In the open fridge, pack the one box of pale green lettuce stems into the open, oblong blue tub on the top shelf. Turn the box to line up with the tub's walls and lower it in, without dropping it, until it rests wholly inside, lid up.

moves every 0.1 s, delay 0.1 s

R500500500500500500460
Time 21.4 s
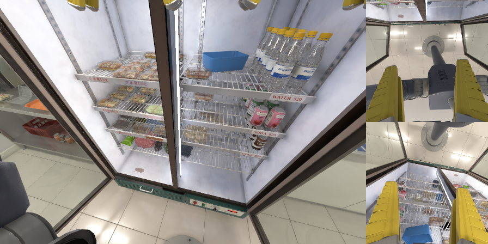C541 R540498304500600500401500514110e613474274 L479498312500600500599500487110e403479313

R498504505501501500460
R495511513502503500460
R492520523503506500500
R490526531504509500460
R489529537506514500460
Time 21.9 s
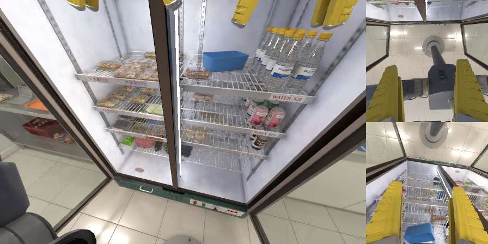C541 R537504311500600503402499520092e612476279 L479498311500600500599500487110e403479313

R489529542507520501460
R491528545508527502460
R494525547509533504460
R496521549510538505470
R498518551511541507500
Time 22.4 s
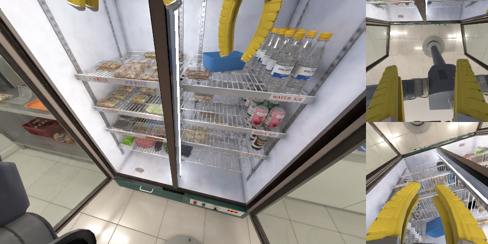C541 R533519334501599516422491562024e608485292 L479498311500600500599500487110e403479313

R500516551512543509500e495521521
R503513551512544511500e496522521
R505509551512545513500e496520518
R506506550513544514500e496519517
R507504549513543515500
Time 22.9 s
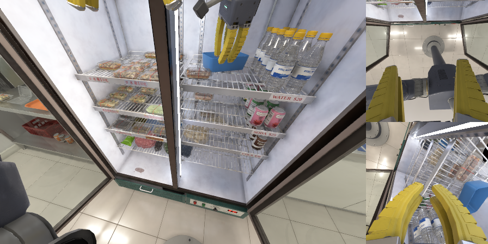C541 R534526361503594533492467594016e605494302 L479498311500600500599500487110e403479313

R508503549513543517500
R510501550514542519500
R511500550515541520500
R512499551515540522500
R512498552515539523500e492528518
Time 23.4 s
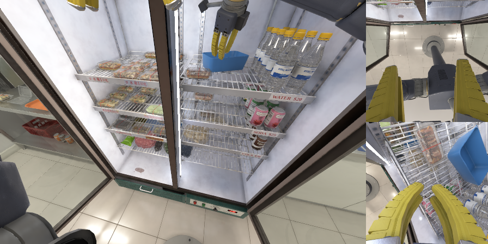C541 R538527387506586551569460560016e602505311 L479498311500600500599500487110e403479313

R513498553515537523500e491526516
R513499553516534523500e491518512
R513498553516529522500e492512508
R514499553516523519500e490510508
R513500553515516514500e487512509
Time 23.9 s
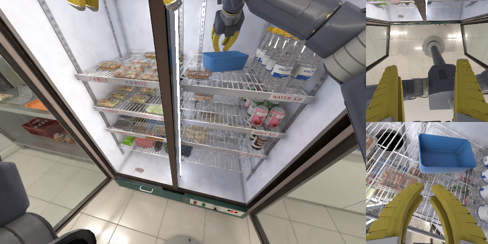C541 R545527415509573567599489500016e596515318 L479498311500600500599500487110e403479313

R512503553514510508500e484512510
R510506551513505503500e482513510
R507508548511502500500
R505510539509500499500
R503508529507500499500e486509506
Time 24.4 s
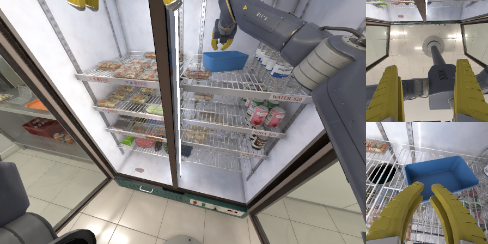C541 R549530442511559580599500486016e586522324 L479498311500600500599500487110e403479313

R503505517505500499500e492502502
hold
hold
hold
hold
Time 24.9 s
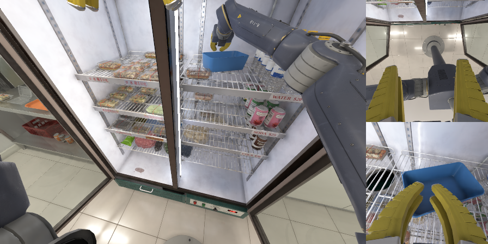C541 R550532448512555583599500486016e582524326 L479498312500600500599500487110e403479313

hold
R502504509
R503510517
R502517518
R502519513
R501521506
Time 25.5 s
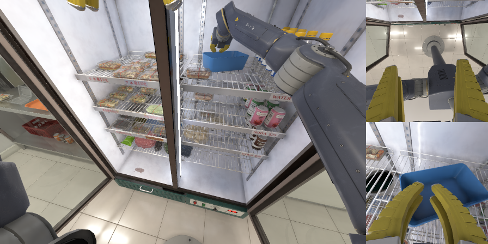C541 R551536453511555583599500486016e576527327 L479498311500600500599500487110e403479313

R499520500
R497514492
R497506486500501500500
R503500483500503500500
R511500482500505500500e521487492
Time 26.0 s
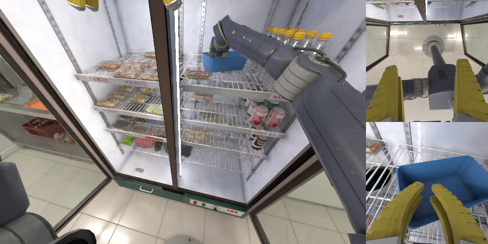C541 R550544452512554583599500485016e581531328 L479498312500600500599500487110e403479313

R516500482500506500500e521485491
R516500482499506500500
R515500483499506500500
R515500483499507500500e515488492
R516500483500506500500e514484490
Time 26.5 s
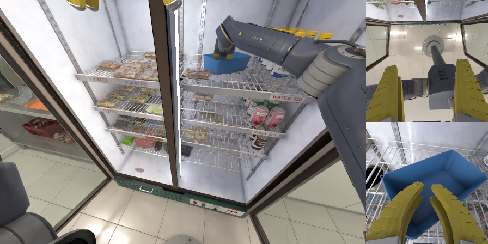C541 R557544442521554581597500475016e592526323 L479498312500600500599500487110e403479313

R516500483500506500500e514486490
R517500483499506500500
R516500484499506500500
R516500484500506501500
R516500485500505500500e511489491
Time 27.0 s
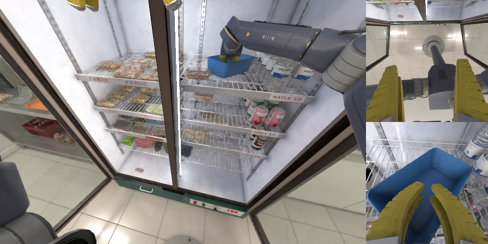C541 R566544433530554579594500465016e600520318 L479498312500600500599500487110e403479313

R514497490499504500500e506485491
R510492495499504500500e500486494
R505485500e495488497
R501478504
R499475504
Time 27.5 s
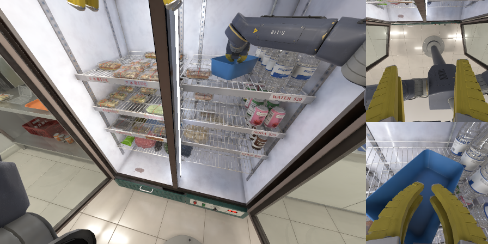C541 R572541429535554576591500458016e603514315 L479498311500600500599500487110e403479313

R500478502
R501487500
R500496500
hold
hold
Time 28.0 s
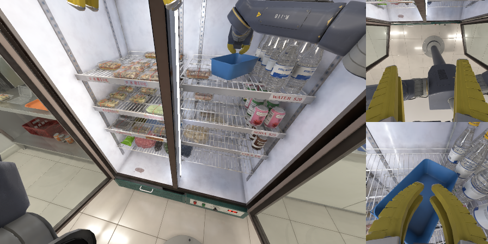C541 R572532430535555576591500458016e600510314 L479498311500600500599500487110e403479313

L496509504500492500460e492502498
R500500500 L491519509500483500460e486509501
L485528515500472500460
L483535520500463500500
L483538523500455499460
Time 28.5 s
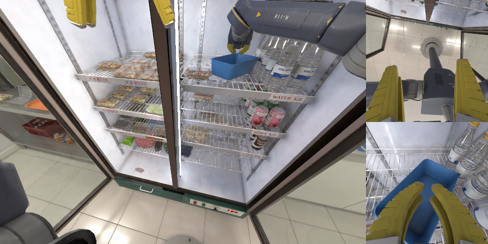C541 R572532430535555576591500458016e600510314 L476505315500600500599500510107e398483314

L484537524499451498460
L486534525498450494460
L488532525497450491460
L490529524495451487460
L492527523493452484460
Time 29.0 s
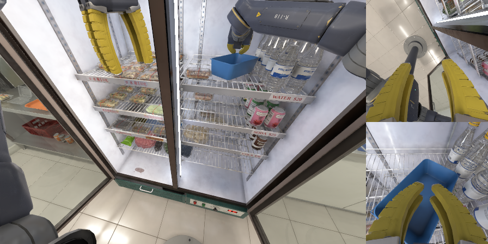C541 R572532430535555576591500458016e600510314 L468524328508600500555496583059e386503323

L493525523491453482470
L494524523488454481500
L495523523484455480500
L496523523481456480500
L496522523478458480500
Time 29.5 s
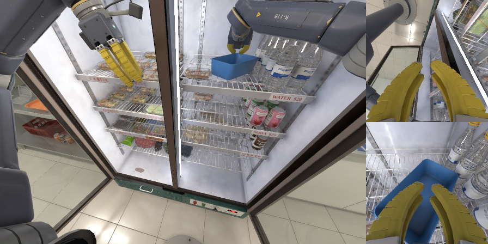C541 R572532430535555576591500458016e600510314 L464538340540591501473511596017e370531324

L497522522476460480500
L497522522473462480500
L498522522470463481500
L498522523467465482500
L498522523465467483500
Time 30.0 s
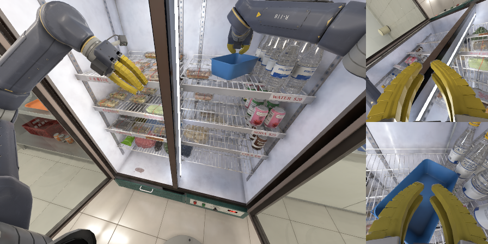C541 R572532430535555576591500458016e600510314 L463549352569572503433563540017e359554316

L499523523463468485500
L500525523461469489500e497525493
L501526523460470493500e503522500
L501528524458470496500
L502529523458471497500
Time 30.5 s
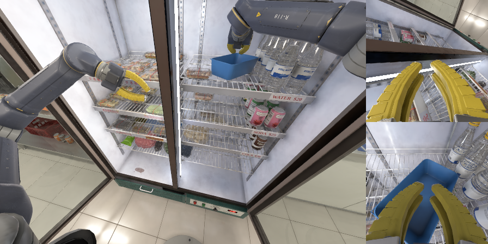C541 R572532430535555576591500458016e600510314 L462562365583556504452574452017e356568311

L503532523458471498500
R500500500 L504536523458471498500
L506541523460473498500
L508548521472481499500
L511553518485490500500
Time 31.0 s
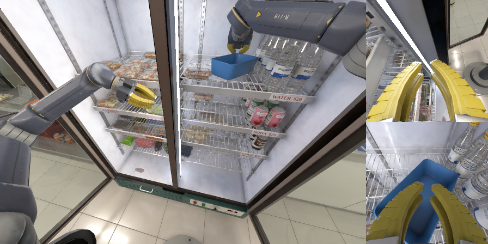C541 R572532430535555576591500458016e600510314 L464580377583555504496514401017e360576314

L512552511494495500500
L511546506
L509535501
L506524500
L503512499
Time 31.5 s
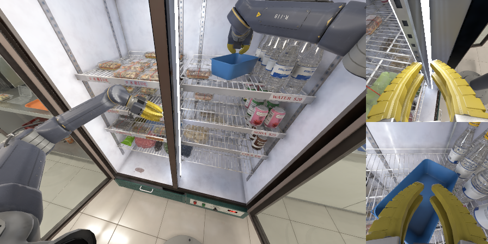C541 R572532430535555576591500458016e600510314 L470605383583556504506499400017e365587316

hold
hold
hold
L501499510500501500500
L503499520500502500500
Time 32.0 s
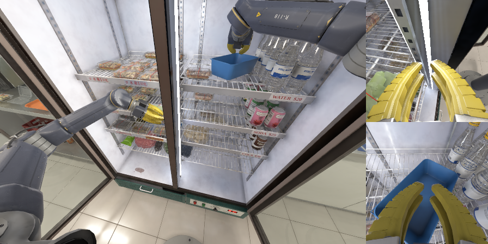C541 R572532430535555576591500458016e600510314 L471608383583556505506500400017e365588316

L506499525
L507499524500499500500
L508500522500495500500
L509500520501492500500
L508500516501491500500
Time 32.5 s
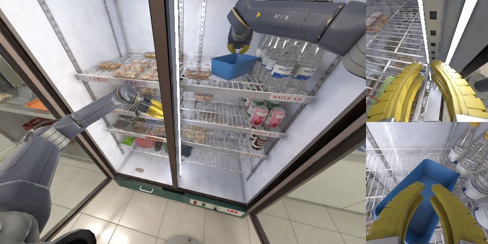C541 R572532430535555576591500458016e600510314 L474608395583556507508499400017e373589323

L507500514500491500500
L506500514500491500500
L505500514500491500500
L504500513500491500500
L503500513500491500500
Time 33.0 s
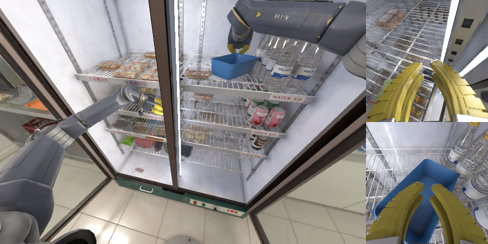C541 R572532430535555576591500458016e600510314 L477608403581556520524500403017e376590325

L503500513500491500500
L503500513500492500500
L503500512500492500500
L502500512500491500500
L502499508501492500500
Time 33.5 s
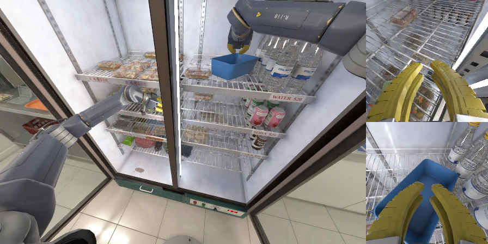C541 R572532430535555576591500458016e600510314 L479608410577556532539499408017e378590326

L501498502501494500500
L495494494
L488490488
L484489488
L485490491
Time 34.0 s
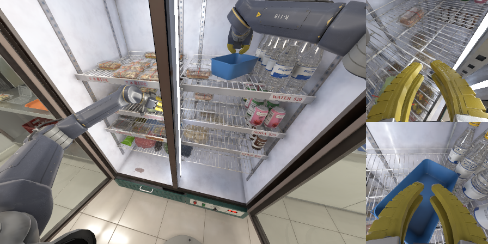C541 R572532430535555576591500458016e600510314 L476605408574556538546500411017e375589324

L491494495
hold
hold
hold
L491500503500498500540
L483499506499497501540
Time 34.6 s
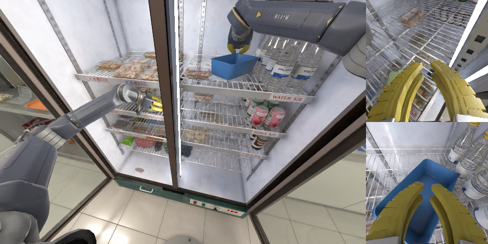C541 R572532430535555576591500458016e600510314 L473603406574556538545500411017e371587322

L478499507499497501540
L477499507500497500540
L477499507500497500540
L476499508500497500540
L477499508500496501538
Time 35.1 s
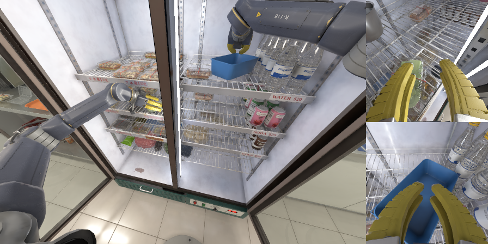C541 R572532430535555576591500458016e600510314 L462602409572556541550500414062e367586319

L477499508500496501500
L477498508500497500500
L477499508500497500500
L480499507500497500500
L483499506500497501500
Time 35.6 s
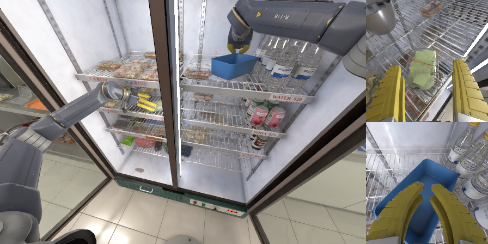C541 R572532430535555576591500458016e600510314 L450602414569557546555500417101e363584315

L490500503
hold
L500500500
hold
hold
L501503501498502502500
